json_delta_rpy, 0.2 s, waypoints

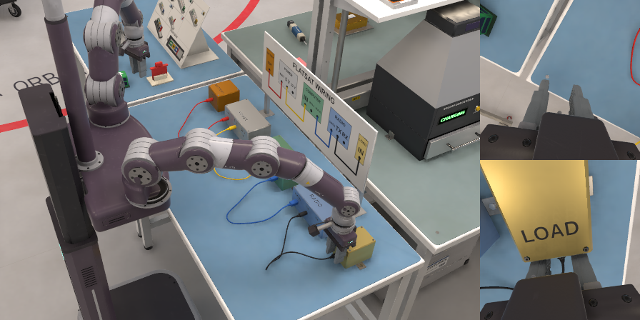R 522 -473 47, -3 0 -100, 2 -100 -1, 32. L 260 509 182, 0 0 -100, 39 -92 0, 32. Base. Camera -204 -1270 1349, 34 66 -67, 90 -44 1

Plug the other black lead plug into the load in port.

{"right": {"position": {"x": -1.2, "y": 0.0, "z": 4.2}, "rotation": {"roll": 0.0, "pitch": -0.1, "yaw": 0.0}}, "left": {"position": {"x": 0.1, "y": 0.0, "z": -0.1}}}
